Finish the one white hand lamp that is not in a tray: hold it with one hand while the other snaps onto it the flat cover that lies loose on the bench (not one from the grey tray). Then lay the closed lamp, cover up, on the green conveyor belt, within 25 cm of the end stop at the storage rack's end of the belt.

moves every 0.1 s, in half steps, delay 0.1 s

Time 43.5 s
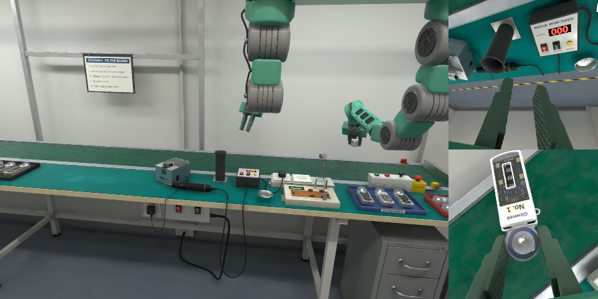C518 R678611613533580550583500445036e659564487 L532593594468587462577500436026e547531524

B511444501
B510448502
B510452502
B509456501
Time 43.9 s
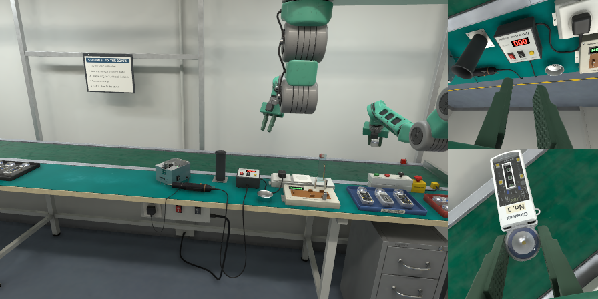C518 R700611613533580550584500445036e677564487 L554593593468587462577500436026e565531523

B508460501
B507464501
B506468501
B505473500
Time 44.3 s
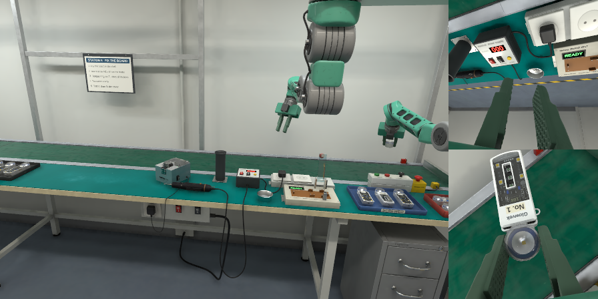C518 R717611613532580550584500445036e695564486 L571593592468587462577500437026e583531522

B504478500
B504483500
B503488501
B501493501
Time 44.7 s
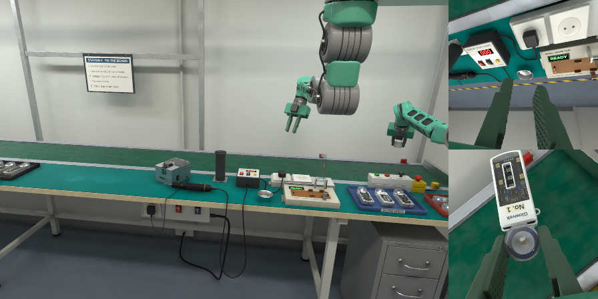C518 R727611612532580550584500446036e705564486 L581593591468587461577500437026e593531522

hold
hold
hold
hold
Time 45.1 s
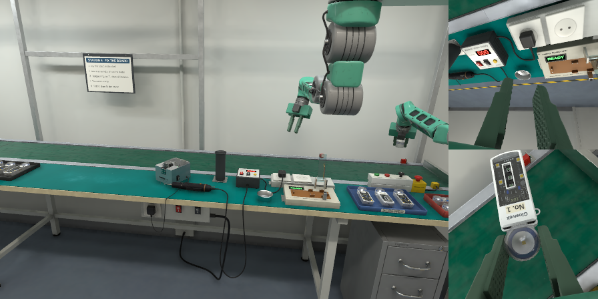C518 R728612612532580550584500446036e707564486 L583593591468587461578500437026e595531522

hold
hold
R512520499
R528544496
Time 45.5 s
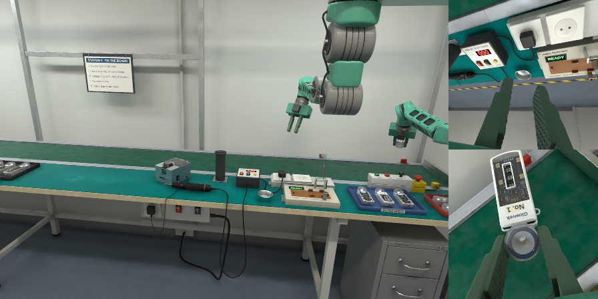C518 R729611612532580550584500446036e707564486 L583593591468587461578500437026e595531522

R544568493
R550580492
R554590492500498500500
R550590492
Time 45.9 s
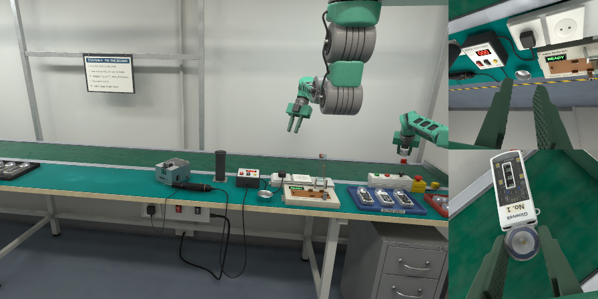C518 R738627611532581550584500446036e710565486 L583593591468587461578500437026e595531522

R540586493
R528580496
R516566497
R508550499
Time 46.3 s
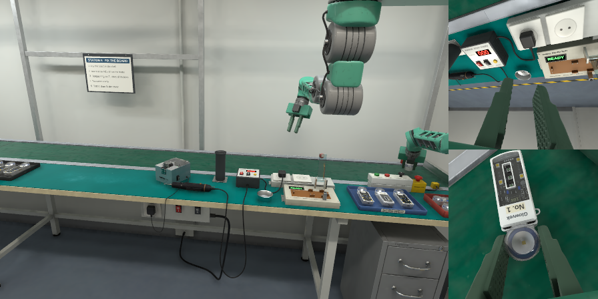C518 R745644610532581550584500446036e712564489 L583593591468587461578500437026e595531522

R502532500
R500518500500500500516
hold
hold
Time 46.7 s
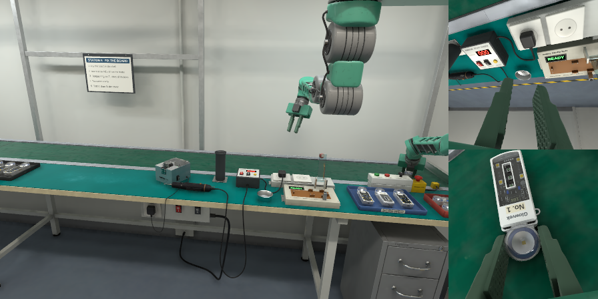C518 R746651610532581550584500446036e713563492 L583593591468587461578500437026e595531522

hold
hold
hold
hold
